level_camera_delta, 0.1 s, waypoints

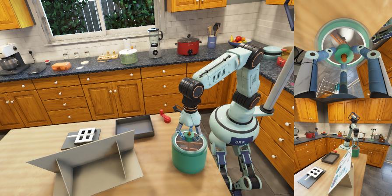R 148 571 591, 1 100 -1, 99 -1 14, 40, tips 0 -27 146, 28 15 146, -20 14 144. Base. Camera 742, -5 51 86, 100 9 0

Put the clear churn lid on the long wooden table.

R500485500500501500486t500531484i462473473m532484478 B500499500
